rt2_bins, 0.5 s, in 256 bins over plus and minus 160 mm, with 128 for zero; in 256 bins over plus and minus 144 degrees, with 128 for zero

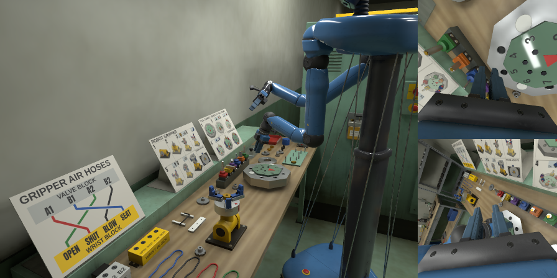R 535 217 1215, -27 82 -50, 80 -10 -59, 22. L 441 251 965, 30 14 -94, -94 23 -26, 13. Base. Camera -852 1303 1542, 84 -46 -29, -49 -87 -3

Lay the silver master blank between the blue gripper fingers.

0 128 128 128 128 128 128 194 128 128 128 128 128 128 221 143 104 128
